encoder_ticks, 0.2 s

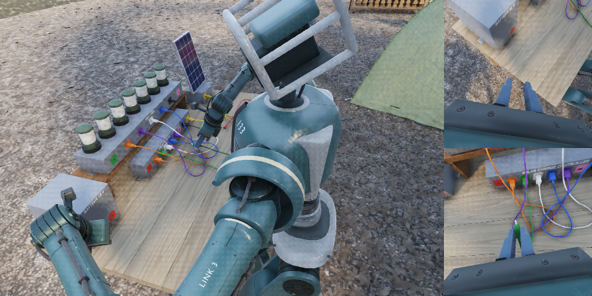R joints 92 69 -110 144 46 -71 79, 369 -219 148, 49 6 -87, 10 -100 -1, 12. L joints 82 83 -78 114 106 -70 -36, 417 310 222, 21 -42 -88, -91 -42 -1, 25. Torso joints 418. Base. Camera -23 609 813, 27 -75 -61, -95 -30 -5
3100,2830,792,3688,2571,1246,2948,12,2977,2993,1155,3347,3256,1251,1634,25,418,0,0,2048

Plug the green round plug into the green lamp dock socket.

3101,2807,800,3677,2580,1240,2957,0,2977,2993,1155,3346,3257,1251,1634,25,418,0,0,2048
